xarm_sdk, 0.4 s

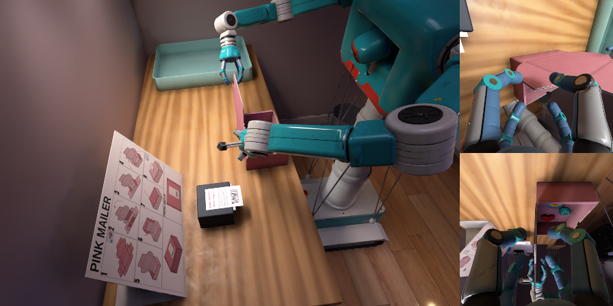R 543 -149 203, -2 64 -77, -73 52 45, 43, tips 0 -28 124, 30 0 123, 0 29 124, -30 0 123. L 524 197 201, 2 -64 -77, 74 -51 45, 52, tips 0 33 123, 33 0 123, 0 -33 123, -34 0 123. Base. Camera 605 751 795, -2 -66 -75, -99 9 -6
right.set_servo_cartesian([542.6, -149.1, 202.5, 149.7, 26.9, -140.2])
right.set_gripper_position(289)
right.move_thumb(0.0, -27.8, 123.6)
right.move_index(29.5, 0.0, 123.2)
right.move_middle(0.0, 28.6, 123.6)
right.move_ring(-29.7, 0.0, 123.1)
left.set_servo_cartesian([524.3, 197.0, 201.4, 149.9, 27.4, 40.3])
left.set_gripper_position(353)
left.move_thumb(0.0, 32.8, 122.9)
left.move_index(33.5, 0.0, 123.1)
left.move_middle(0.0, -33.0, 123.1)
left.move_ring(-33.5, 0.0, 123.0)
base.move(0.0, 0.0, 0.0)

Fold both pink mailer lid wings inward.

right.set_servo_cartesian([542.3, -132.2, 180.4, 149.7, 26.9, -140.2])
right.set_gripper_position(172)
right.move_thumb(0.0, -18.1, 123.6)
right.move_index(21.9, 0.0, 123.2)
right.move_middle(0.0, 19.4, 123.6)
right.move_ring(-22.1, 0.0, 123.1)
left.set_servo_cartesian([527.0, 179.4, 178.7, 149.9, 27.3, 40.4])
left.set_gripper_position(259)
left.move_thumb(0.0, 24.8, 123.0)
left.move_index(25.8, 0.0, 123.1)
left.move_middle(0.0, -25.4, 123.1)
left.move_ring(-25.8, 0.0, 123.0)
